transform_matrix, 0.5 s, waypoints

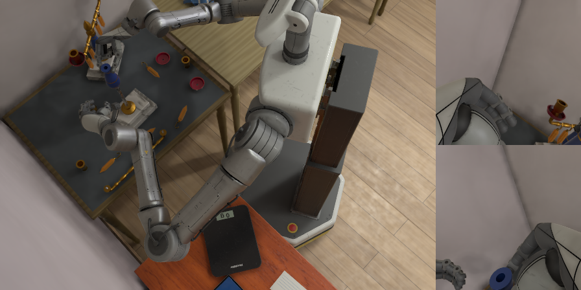R 671 48 355, -8 82 -57, 100 10 0, 12, tips 15 30 134, 17 66 135, 7 49 68, -11 47 60. L 655 173 329, 27 -76 -59, -94 -34 0, 30, tips 15 -28 134, 25 -73 135, 6 -74 136, -11 -74 131. Base. Camera -29 705 1702, 17 -34 -92, -95 -31 -7
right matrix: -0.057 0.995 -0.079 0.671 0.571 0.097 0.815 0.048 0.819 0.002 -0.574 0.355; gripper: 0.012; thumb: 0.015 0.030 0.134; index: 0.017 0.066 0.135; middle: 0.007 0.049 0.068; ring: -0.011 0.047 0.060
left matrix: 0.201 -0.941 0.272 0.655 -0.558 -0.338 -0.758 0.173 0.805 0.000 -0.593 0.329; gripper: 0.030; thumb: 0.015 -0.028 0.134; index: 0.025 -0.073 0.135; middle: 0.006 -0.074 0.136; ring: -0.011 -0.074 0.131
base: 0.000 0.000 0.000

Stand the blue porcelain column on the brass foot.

right matrix: -0.050 0.995 -0.084 0.668 0.593 0.097 0.799 0.047 0.804 -0.010 -0.595 0.345; gripper: 0.000; thumb: 0.017 0.051 0.128; index: 0.020 0.047 0.129; ring: -0.011 0.046 0.060
left matrix: 0.200 -0.941 0.273 0.655 -0.558 -0.338 -0.757 0.173 0.805 -0.001 -0.593 0.329; thumb: 0.015 -0.027 0.134
